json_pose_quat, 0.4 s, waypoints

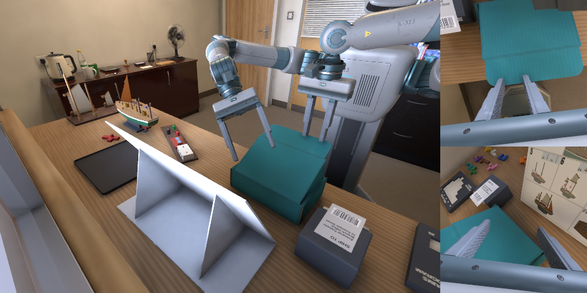R 737 -83 158, 26 66 -70, 62 -67 -40, 98. L 569 16 177, 0 0 -100, -1 -100 0, 39. Base. Camera 1184 205 492, -63 -58 -52, -67 74 -1
{"right": {"position": [0.737, -0.083, 0.158], "rotation": [0.301, -0.882, -0.270, -0.242], "gripper": 0.098}, "left": {"position": [0.569, 0.016, 0.177], "rotation": [0.002, -1.000, 0.004, -0.001], "gripper": 0.039}, "base": [0.000, 0.000, 0.000]}

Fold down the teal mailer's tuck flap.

{"right": {"position": [0.751, 0.004, 0.104], "rotation": [0.389, -0.838, -0.343, -0.166]}, "left": {"position": [0.553, 0.017, 0.131]}}
